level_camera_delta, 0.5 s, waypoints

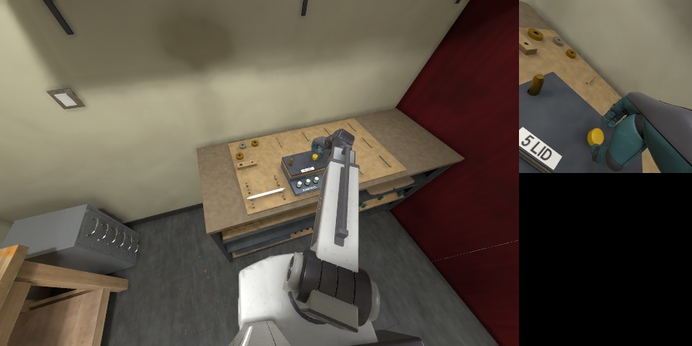R 307 684 649, 6 100 4, -30 -2 95, 39, tips 15 20 122, 21 75 123, 4 75 123, -12 75 120, -27 77 107. Base. Camera 1658, 0 80 60, 100 0 0

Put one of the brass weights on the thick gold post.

R500494500500500500501t500500500i500500500m500500500r500499500l500500500 B500500500
